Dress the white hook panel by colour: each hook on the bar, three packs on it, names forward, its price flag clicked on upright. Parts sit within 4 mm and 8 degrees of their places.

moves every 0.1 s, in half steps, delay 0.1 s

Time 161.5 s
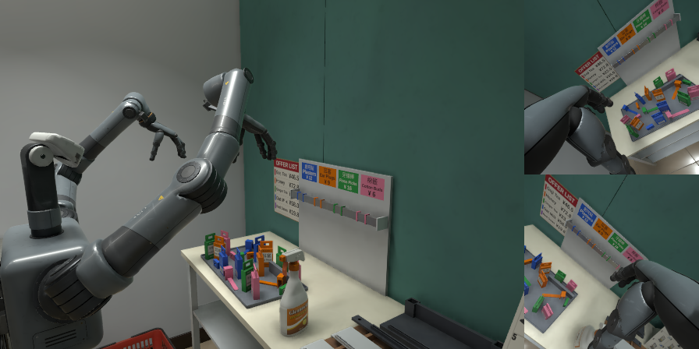C511 R488535519500600499582500557096t517487622i529606624m506607625r482607621e464537433 L406541587501600501418501443096t517513622i529394623m506393625r482393621e322555562

hold
R500496500 L500498500
R500490500e500490500 L500490500e500490500
R500480500e501480498 L500480500e500478500
R498470499e501470498 L499470497e498468499
R499462497e500464500 L499462497e500464500
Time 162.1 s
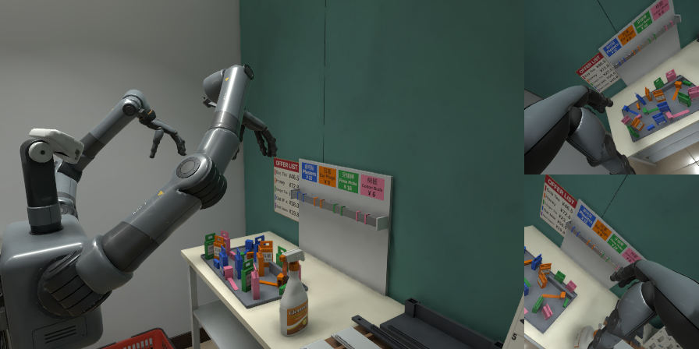C511 R488531519500600499582500557096t517487622i529606624m506607625r482607621e464533433 L406537588500600500418501443096t517513622i529394623m506393625r482393621e322551562

R498454499e496458502 L500454500e505460503
R500448500e495454504 L500448500e508458502
R500452500e496454502 L500452500e506456501
R500456500e500458500 L500456500e500458500
R500460500e501458498 L500458500e498458499
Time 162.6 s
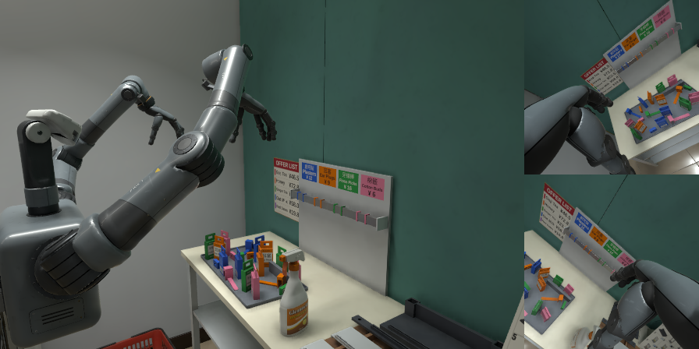C511 R487518519500600499582500557096t517487622i529606624m506607625r482607621e463522433 L406525587501600500418501443096t517513622i529394623m506393625r482393621e323540562

R500460500e501458498 L500458500e498458499
R501458498e500458500 L498458499e500458500
R500458500e500460500 L498460499e498460499
R500458500e500460500 L500458500e500460500
R500460500e501460498 L500460500e500458500
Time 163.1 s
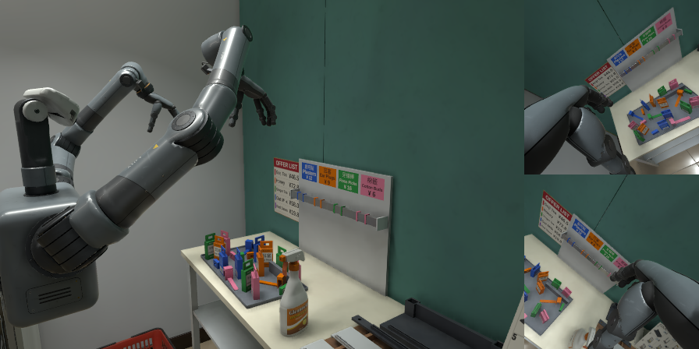C511 R488507519500600499582500557096t517487622i529606624m506607625r482607621e463510433 L406513587501600501418501443096t517513622i529394623m506393625r482393621e323529562

R500458500e500458500 L500458500e500458500
R500460500e501460498 L500460500e498458499
R498458499e501460498 L500458500e500458500
R501458498e500458500 L499458497e500458500
R501458498e500458500 L501458498e500458500
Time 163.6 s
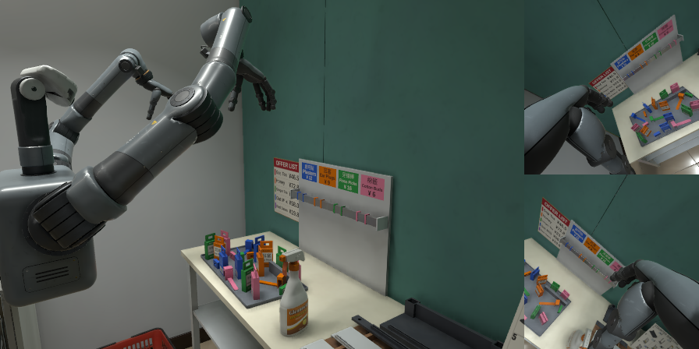C511 R488495519500600499582500557096t517487622i529606624m506607625r482607621e463499433 L406502587501600500418501443096t517513622i529394623m506393625r482393621e323517562

R500460500e500460500 L500458500e500458500
R500460500e500460500 L500460500e500460500
R500462500e501460498 L500462500e498462499
R500460500e500460500 L500460500e500460500
R498458499e500460500 L498458499e500460500
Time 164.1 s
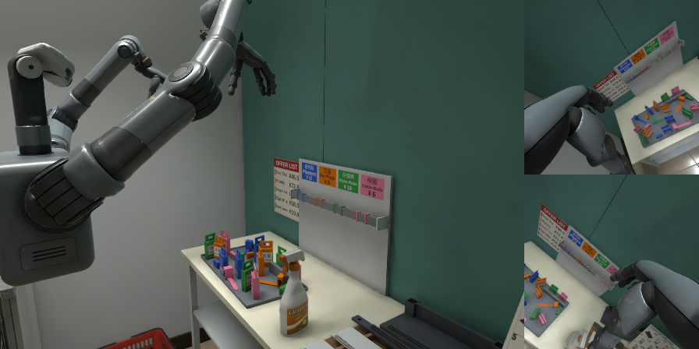C511 R488485519500600499582500557096t517487622i529606624m506607625r482607621e463488433 L406491588501600500418501443096t517513622i529394623m506393625r482393621e323506562

R498458499e500460500 L498460499e500460500
R500462500e503462499 L500464500e497460498
R500470500e508464495 L500468500e492460498
R500480500e506472494 L500478500e490468496
R501488498e502484497 L500488500e495484497
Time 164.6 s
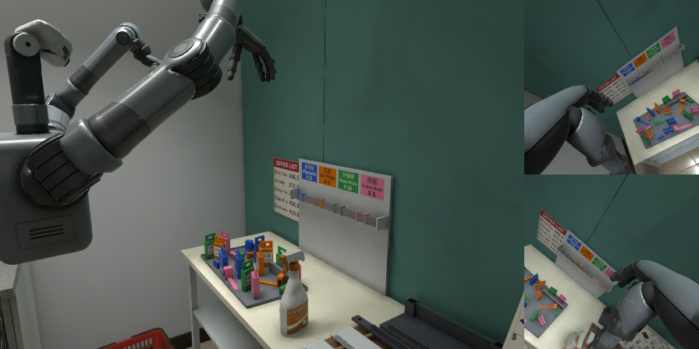C511 R488476519500600499582500557096t517487622i529606624m506607625r482607621e464478432 L406482588501600501418501443096t517513622i529394623m506393625r482393621e322496562

Re500496500
hold
hold
hold
B500500506
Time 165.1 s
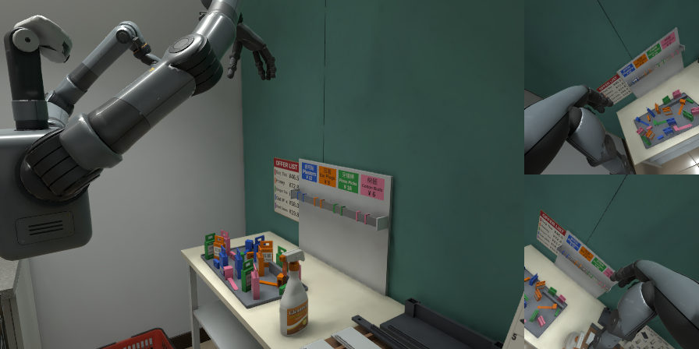C511 R488475519500600499582501557096t517487622i529606624m506607625r482607621e464478432 L406482588500600501418501443096t517513622i529394623m506393625r482393621e322496562

B501500518
B502500532
R497498505 L496500502 B503500545
R495500509 B504500554
B504500563
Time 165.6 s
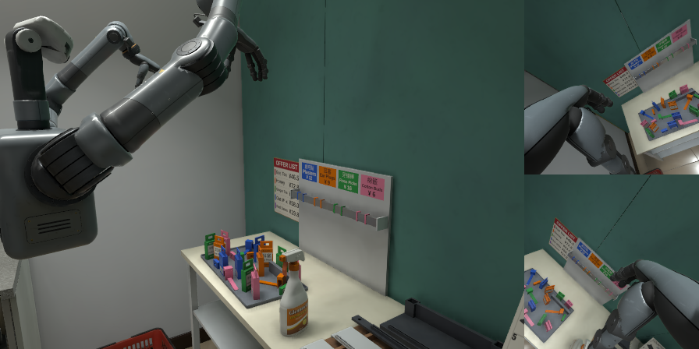C511 R476475538500600499573500568096t517487622i529606624m506607625r482607621e466478446 L386482593500600501427501432096t517513622i529394623m506393625r482393621e308496556

R496498502 L496500502 B504500569
L497498498 B505500575
B505500578
B505500579
B505500577
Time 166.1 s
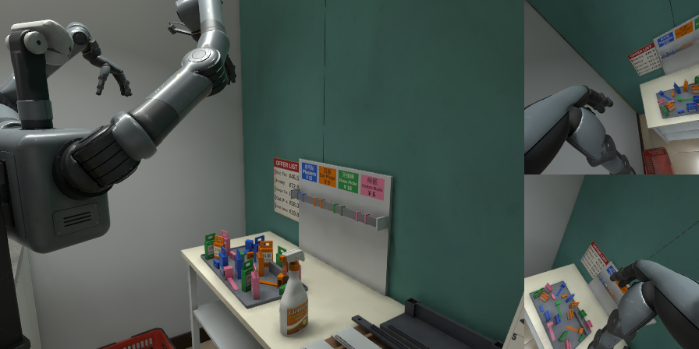C511 R450475565500600499554501584096t517487622i529606624m506607625r482607621e462478476 L348482596500600501447501415096t517513622i529394623m506393625r482393621e281496539

B505500574
B504500568
B504500560
B503500550
B503500540
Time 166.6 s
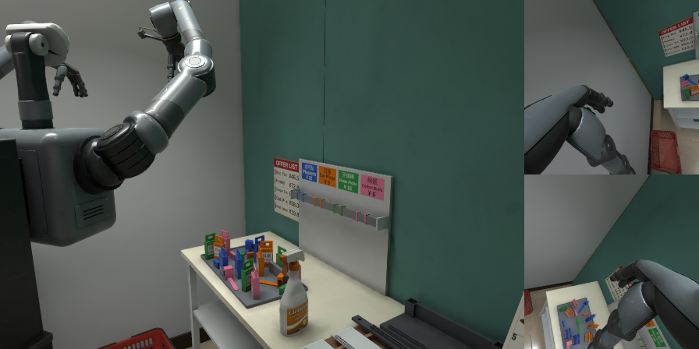C511 R420475584500600499532501595096t517487622i529606624m506607625r482607621e453478501 L313482590500600501468501405096t517513622i529394623m506393625r482393621e262496518

R505500499 B502500528
R505500499 L504500500 B501500515
R508502498 L508500502 B502500503
R507500497 L507498500 B509500492
B520500481
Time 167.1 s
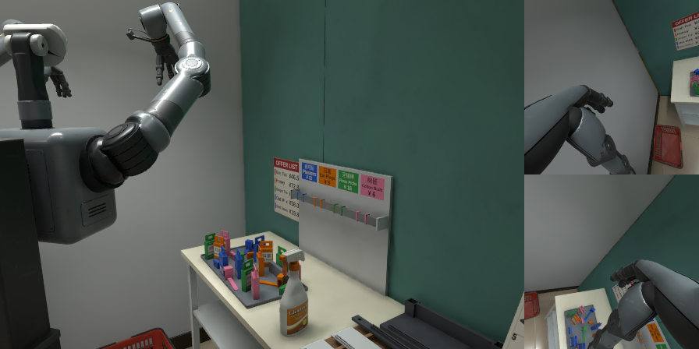C511 R414475587501600500527500596096t517487622i529606624m506607625r482607621e451478507 L307481588500600501473501404096t517513622i529394623m506393625r482393621e259496515

B531499472
L508506517 B541499464
R509508515 B549498458
B556498453
L506500501 B560497449
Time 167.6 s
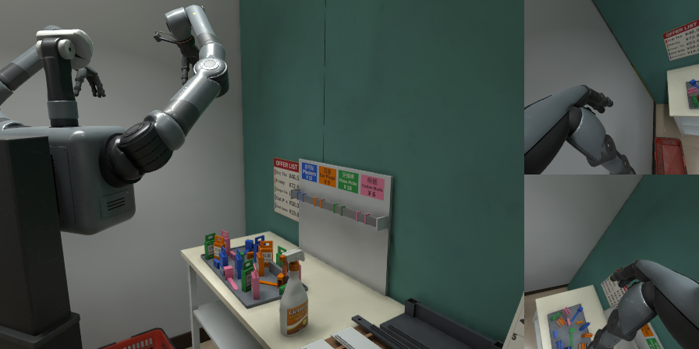C511 R441475602500600499541500591096t517487622i529606624m506607625r482607621e467478516 L335482618500600501460501408096t517513622i529394623m506393625r482393621e277496551

B562497447
B562497446
B561497449
B557498452
B550498457
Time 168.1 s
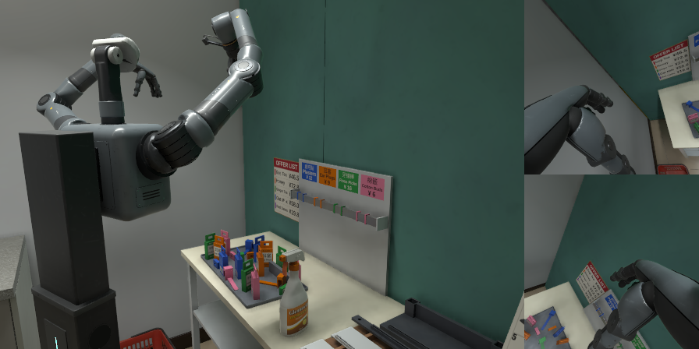C511 R482476615500600499558501582096t517487622i529606624m506607625r482607621e490478525 L382482651500600500443500418096t517513622i529394623m506393625r482393621e311496597

B543498463
B534499471
B524499481
L491496492 B512500490
R488494497 L487496494
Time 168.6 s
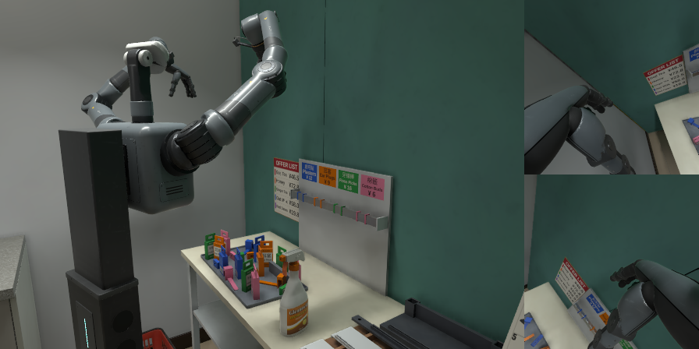C511 R504476618500600499565501576096t517487622i529606623m506607625r482607621e502478528 L408482664500600500435500424096t517513622i529394623m506393625r482393621e331496618

hold
R490496494
hold
hold
hold
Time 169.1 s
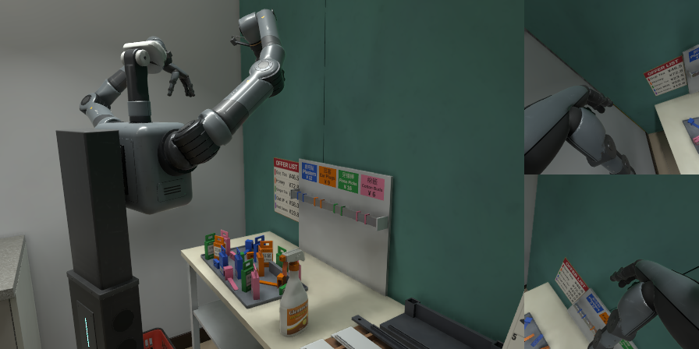C511 R502475617500600499565500576096t517487622i529606623m506607625r482607621e501478528 L405481663501600501435501424096t517513622i529394623m506393625r482393621e331496617

hold
L497500498
hold
hold
Lm500501500
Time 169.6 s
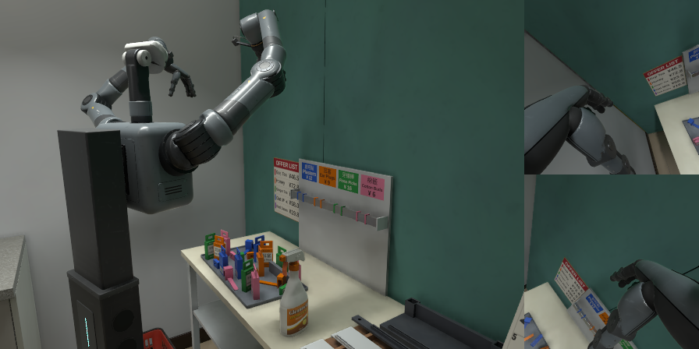C511 R502475617500600499565500576096t517487622i529606623m506607625r482607621e502478528 L406482663501600501435501424096t517513622i529394623m506393625r482393621e331496617

Lm500515500r501508501
Lm500547486r503537497
Li500501500m500554466r505562472
Lm500541455r504553453
Lm500517466r501526453
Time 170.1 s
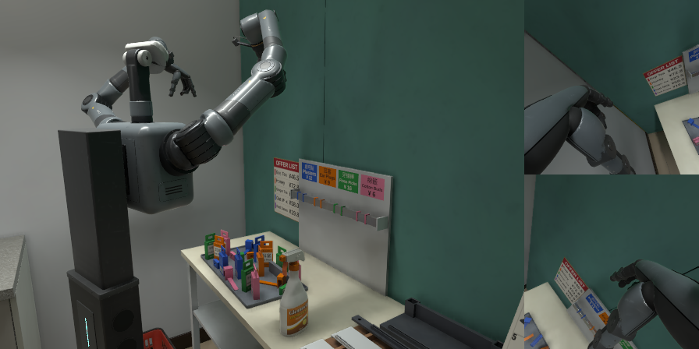C511 R502475617500600499565500576096t517487622i529606623m506607625r482607621e502478528 L406482664500600501435501424072t517513622i529395624m506454585r487459585e331496617

hold
Lm500501494
Lr500500496
hold
R496502502501500503500
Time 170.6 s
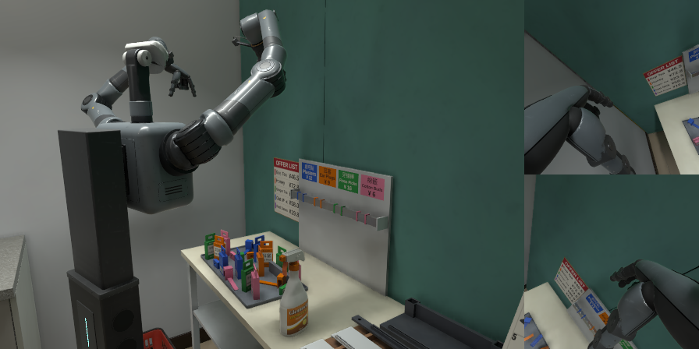C511 R502475618500600499565501576096t517487622i529606623m506607625r482607621e502478528 L406482664500600501435501424071t517513622i529395624m506456575r487460567e331496617

R490504505503500507500
R483508508503498511500
R478512513505498515500
R472514516506498520500
R464514518508498526500
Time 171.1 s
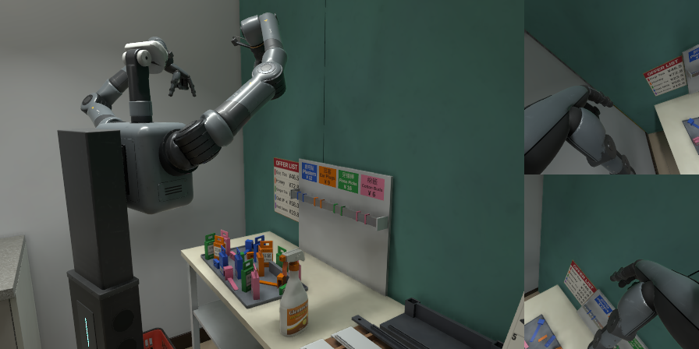C511 R497478620489599503564505577096t517487622i529606623m506607625r482607621e503480530 L406482664500600501435501424071t517513622i529395624m506456575r487460566e331496617

R455516520506498532500
R448516520508498537500e508520510
R444514519506498544500e509522508
R440508517506498548500
R437502515504500554500
